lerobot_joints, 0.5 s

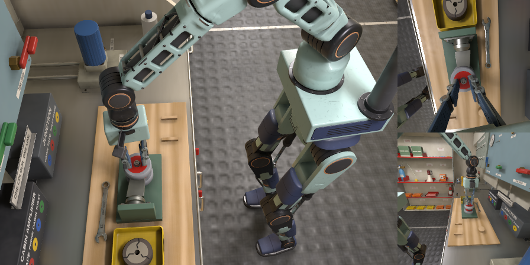R joints -24 40 -14 94 12 48 94, 544 130 116, -1 0 -100, 100 3 -1, 27. Torso joints 437. Base. Camera 480 681 1010, -10 -56 -82, -98 18 0
{"j1.pos": -24.3, "j2.pos": 39.9, "j3.pos": -14.0, "j4.pos": 93.9, "j5.pos": 12.0, "j6.pos": 48.3, "j7.pos": 93.6, "grip.pos": 20, "t1.pos": 437.1, "forward.pos": 0.0, "left.pos": 0.0, "turn_left.pos": 0.0}

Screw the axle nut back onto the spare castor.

{"j1.pos": -12.8, "j2.pos": 39.0, "j3.pos": 2.1, "j4.pos": 94.3, "j5.pos": -1.9, "j6.pos": 47.2, "j7.pos": 35.6, "grip.pos": 20, "t1.pos": 437.1, "forward.pos": 0.0, "left.pos": 0.0, "turn_left.pos": 0.0}
